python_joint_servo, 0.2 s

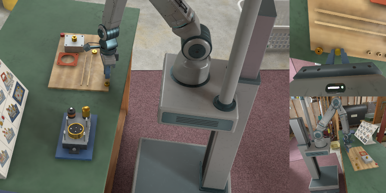R joints -4 35 -16 134 40 15 -67, 408 -55 23, 1 1 -100, 34 -94 -1, 19. Torso joints 511. Base. Camera 194 1416 1286, 2 -73 -68, -99 -10 8
arm.servo_j([-0.078, 0.605, -0.272, 2.346, 0.696, 0.261, -1.174])
arm.gripper.move(0.019)
torso.move(0.511)
base.move(0.000, 0.000, 0.000)

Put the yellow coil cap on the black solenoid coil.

arm.servo_j([-0.080, 0.604, -0.274, 2.345, 0.695, 0.263, -1.173])
arm.gripper.move(0.016)
